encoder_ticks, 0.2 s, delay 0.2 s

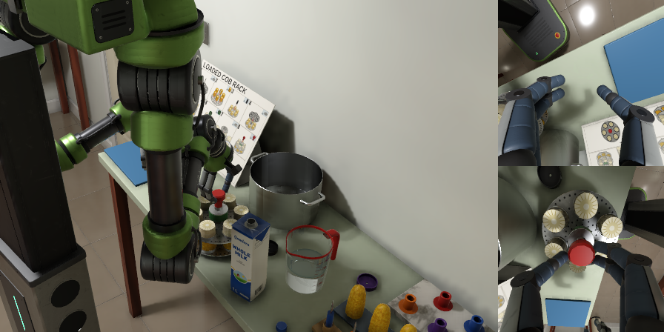R joints -38 -11 123 -23 -80 -147, 383 -38 1022, -1 -1 -100, -100 -3 1, 37, tips 0 -28 145, 12 27 146, -12 25 147. L joints -8 -21 128 -33 -84 -125, 363 241 1004, 0 0 -100, 64 77 0, 48, tips 0 33 145, 12 -32 146, -12 -32 147. Torso joints 785. Base. Camera -398 -859 1902, 61 55 -57, 69 -72 3
1617,1924,3451,1792,1139,379,37,0,-28,145,12,27,146,-12,25,147,1955,1808,3507,1669,1089,624,48,0,33,145,12,-32,146,-12,-32,147,785,0,0,2048

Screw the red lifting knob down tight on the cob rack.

1663,1903,3468,1944,1213,147,18,0,-16,142,12,16,145,-12,14,144,1954,1809,3506,1669,1089,624,48,0,33,145,12,-31,146,-12,-32,147,785,0,0,2048
